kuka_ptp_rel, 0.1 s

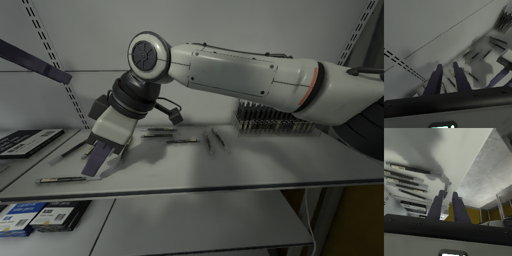R joints 110 -9 -83 77 123 -61 153, 305 277 1152, -20 60 -78, -93 -37 -4, 24. L joints 101 82 -37 105 102 -103 12, 405 406 1314, 70 -23 -67, -31 -95 0, 30. Torso joints 374. Base. Head 13 31. Camera 158 21 1366, 84 19 -51, 23 -97 0

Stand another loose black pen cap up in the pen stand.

R: PTP_REL {A1 -0.09, A2 -0.05, A3 -0.23, A4 0.12, A5 0.01, A6 0.47, A7 1.14}
L: PTP_REL {A1 -0.04, A2 0.04, A3 -0.01, A4 -0.03, A5 0.01, A6 0.04, A7 -0.05}
